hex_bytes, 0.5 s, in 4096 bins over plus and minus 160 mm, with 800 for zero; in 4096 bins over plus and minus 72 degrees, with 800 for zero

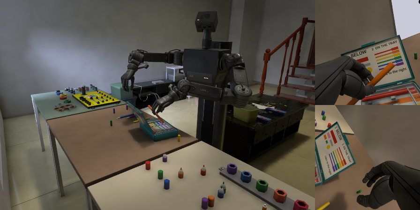R -167 300 1217, 0 100 0, -53 0 -85, 26, tips 13 20 105, 20 59 106, 5 58 105, -9 34 55, -18 33 50. L -10 390 1067, -42 89 17, 72 22 66, 7, tips 13 -30 104, 20 -50 105, 5 -49 105, -8 -36 47, -18 -35 43. Base. Camera 517, 0 31 95, 100 0 0

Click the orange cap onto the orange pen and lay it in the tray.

7E97FF8077FF804800ACB8008008008008008008008008008008008008008008008127FC80B8007FA801FFF8008008008008008008008008008008008008008008007FB7E87FC
